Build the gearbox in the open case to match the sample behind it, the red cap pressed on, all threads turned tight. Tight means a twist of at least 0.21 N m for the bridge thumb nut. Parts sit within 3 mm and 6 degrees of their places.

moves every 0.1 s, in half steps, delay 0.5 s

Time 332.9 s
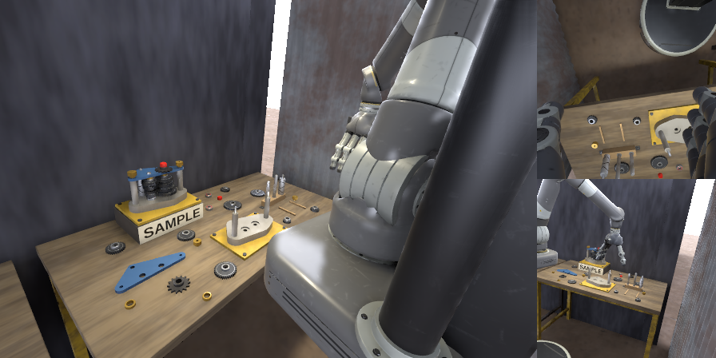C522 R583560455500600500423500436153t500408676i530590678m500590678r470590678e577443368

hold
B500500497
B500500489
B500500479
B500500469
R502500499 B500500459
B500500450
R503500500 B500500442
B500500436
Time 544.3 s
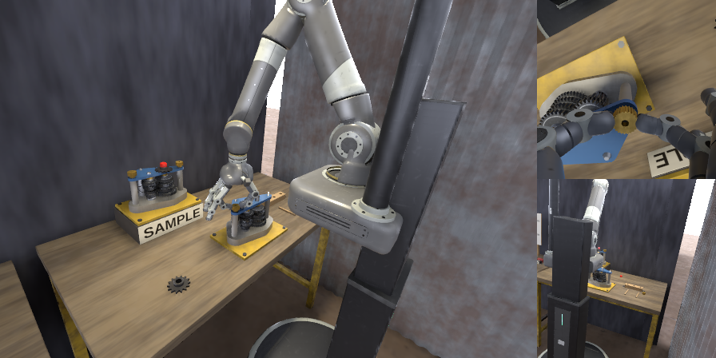C522 R480607442500600500402500480023t500475658i530597675m500520660r470595676e521448437

R503500500500524500500
hold
hold
R504500502500516500500
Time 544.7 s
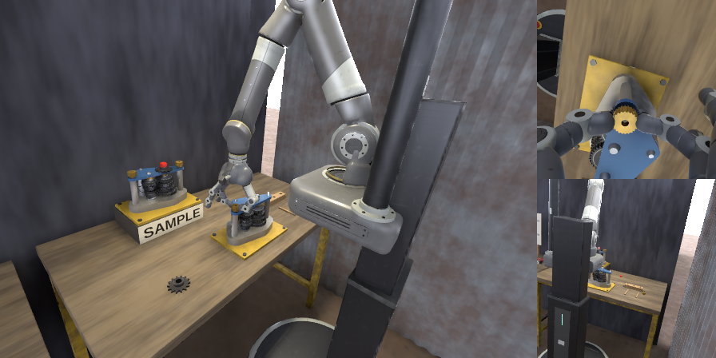C522 R480607442500600500420500559023t500475658i530596676m500520660r470594676e519448430

R504500502500530500500t500514493m500477487
R504498502499522498500t500505498m500491496
Rt500499500m500500501
R505498504t500498500m500502500
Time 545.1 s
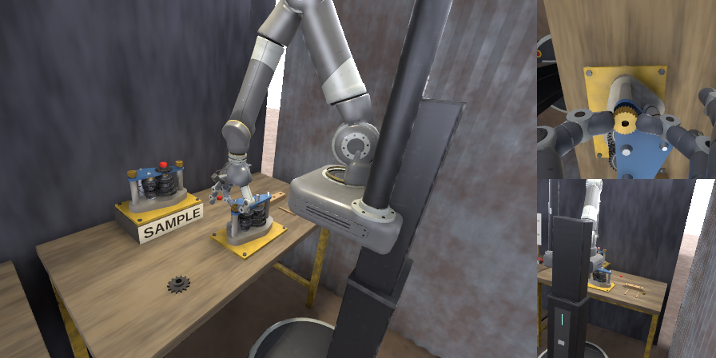C522 R480607442500600500426500567023t500475657i530596676m500520660r470594676e519448430

Rt500497500m500503500
Rt500496500m500503499
Rt500495500i500514493m500506499r500514493
Rt500497500i500520488r500520489
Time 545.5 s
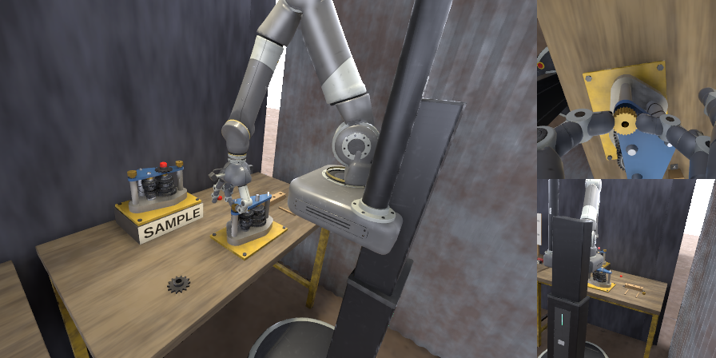C522 R480607442500600500436500577024t500474658i530596676m500521660r470594676e518448429

Rt500499500i500520488m500503500
R500496500t500501500i500516489r500518488
R500478500i500511492
R505462506500496500500i500507494r500509493
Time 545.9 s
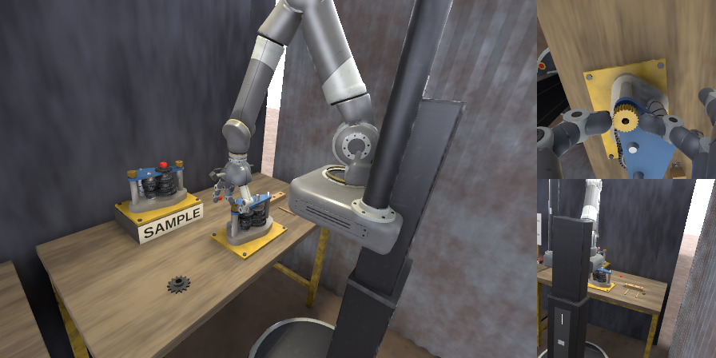C522 R481607443500600500437500577032t500470658i530598675m500525660r470596675e519448429

R522464526500486500500
R539474548500476500500r500502498
R558488572500464500500i500503497
R570498588502456499500t500499500i500504496m500501500
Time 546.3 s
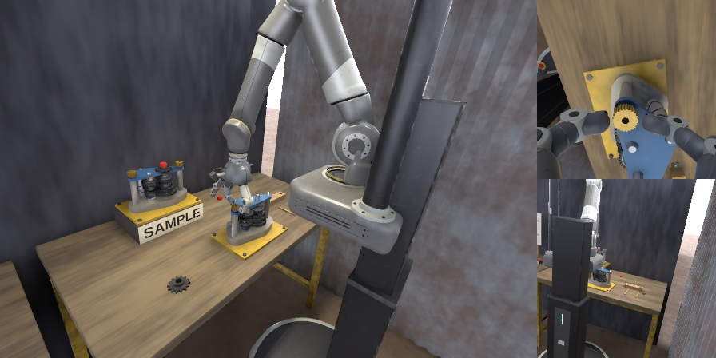C522 R480605443500600500437500577036t500469657i530621660m500528660r470621661e521447428

R573508592500454497500i500505496r500503497
R572512594499454498500
R567516594500452500500i500503497
R567520594502452499500
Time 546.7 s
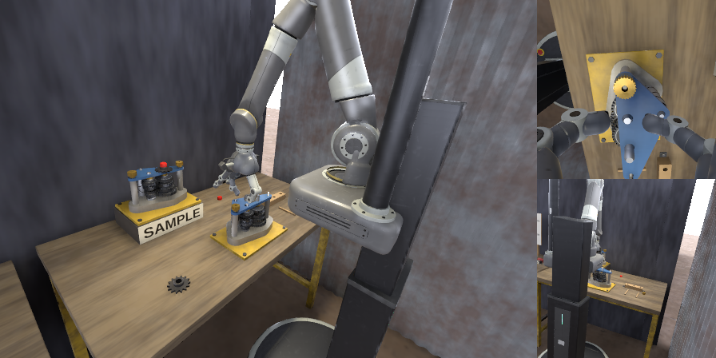C522 R489599453500600500423500564036t500470658i530621660m500528660r470622659e531443431

R566526596502452499500
R564530597502450499500
R564534600502450499500
R561534599502450499500
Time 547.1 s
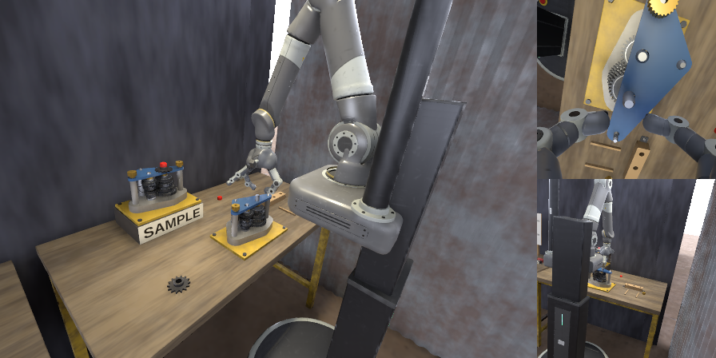C522 R505602473500600499405500532037t500469658i530625657m500529660r470622659e537444444

R558536599503450500500
R558538599503450500500
R558542599502450499500
R557542600500452500500
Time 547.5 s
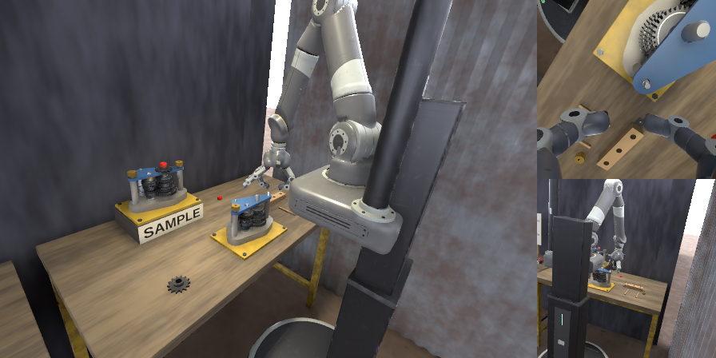C522 R519608495500600499400500494037t500469658i530625657m500529660r470622659e544450461

R555544599501452502500
R556546596503452500500
R552550591503454500500
R546554583503458500500
